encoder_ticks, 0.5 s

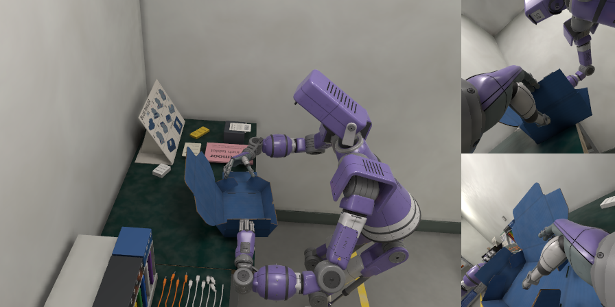R joints 37 44 -12 90 128 -56 -12, 485 -170 897, -18 96 -23, 96 22 15, 96, tips 15 -13 123, 21 106 124, 4 106 125, -13 107 122. L joints 43 38 -10 77 137 -90 -92, 436 178 884, 1 -88 -47, -1 47 -88, 70, tips 15 -5 124, 21 -89 126, 4 -90 125, -12 -90 122. Torso joints 394. Base. Camera 479 1323 2065, 3 -82 -58, -100 -6 4
2473,2544,1915,3071,3505,1414,1915,96,15,-13,123,21,106,124,4,106,125,-13,107,122,2537,2475,1936,2924,3611,1027,997,70,15,-5,124,21,-89,126,4,-90,125,-12,-90,122,394,0,0,2048

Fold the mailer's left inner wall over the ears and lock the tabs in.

2435,2576,1899,3085,3535,1371,1928,96,15,-13,123,21,105,124,4,107,125,-13,107,122,2538,2475,1936,2924,3611,1028,998,70,15,-5,124,21,-89,126,4,-90,126,-12,-90,122,394,0,0,2048
